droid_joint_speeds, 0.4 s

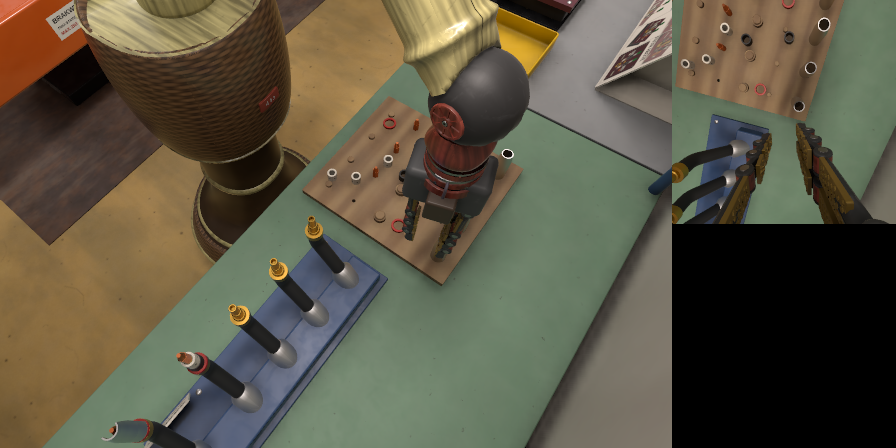R joints 14 26 29 77 -1 47 62, 656 -153 145, 0 -1 -100, 97 26 -1, 35. Torso joints 266. Camera 719 -423 711, -29 33 -90, 82 58 -5

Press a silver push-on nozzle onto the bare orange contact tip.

[-0.15, 0.17, 0.04, -0.10, -0.01, -0.12, -0.24, 0.74, 0.000]
